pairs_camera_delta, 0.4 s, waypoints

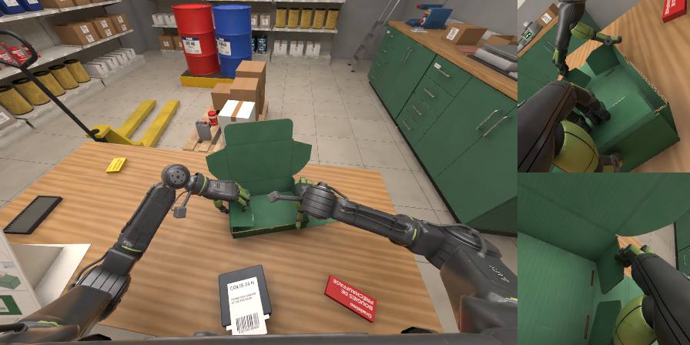R 133 116 626, 0 66 75, 13 -75 65, 96, tips 16 -36 107, 21 129 107, 4 129 109, -12 131 104, -31 125 83. L -79 124 612, 22 64 73, -97 21 10, 44, tips 15 -17 125, 21 -75 126, 4 -77 125, -13 -71 121, -27 -73 110. Base. Head -1 48. Camera 1414, 0 -67 -74

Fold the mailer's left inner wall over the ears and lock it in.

R: position x=-6 y=-7 z=-7 rotation rx=+1.5 ry=-2.1 rz=-2.4 thumb thumb_x=-1 thumb_y=-1 thumb_z=-1 index index_x=-2 index_y=+1 index_z=+0 middle middle_x=+2 middle_y=-1 middle_z=+1 ring ring_x=+0 ring_y=+0 ring_z=+0 little little_x=+0 little_y=+0 little_z=+0 | L: position x=+1 y=+0 z=+0 rotation rx=+0.0 ry=-0.1 rz=+0.1 grip=-3 thumb thumb_x=+0 thumb_y=-1 thumb_z=+0 index index_x=+0 index_y=+2 index_z=+0 middle middle_x=+0 middle_y=+0 middle_z=+0 ring ring_x=+0 ring_y=+1 ring_z=+0 little little_x=+0 little_y=-1 little_z=+0 | base forward=+0 left=+0 turn_left=+0.1
